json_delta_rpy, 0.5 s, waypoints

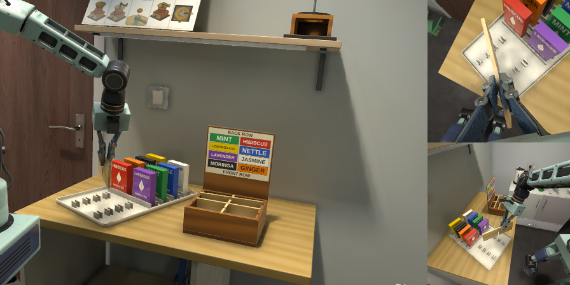R 453 -136 191, 37 19 -91, 43 -90 -2, 6. Base. Camera -654 -468 503, 98 1 -21, 3 -100 8

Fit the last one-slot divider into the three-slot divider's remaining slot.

{"arm": {"position": {"x": -10.3, "y": -82.7, "z": 17.3}, "rotation": {"roll": -0.4, "pitch": 0.9, "yaw": -34.6}, "grip": 0.00}, "base": {"forward": -0.2, "left": 0.0, "turn_left": 0.0}}
